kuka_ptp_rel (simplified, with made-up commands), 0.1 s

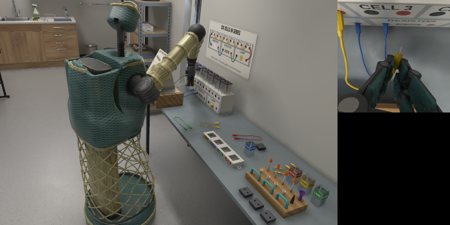R joints 125 -2 35 84 -37 -51 84, 808 88 147, 4 -2 -100, -59 -81 0, 12. Torso joints 628. Base. Camera -793 -1291 957, 62 63 -46, 73 -68 5

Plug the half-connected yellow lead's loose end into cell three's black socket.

PTP_REL {A1 -0.44, A2 -0.33, A3 0.36, A4 -0.78, A5 -1.14, A6 0.15, A7 -2.82}
GRIP(0.1)
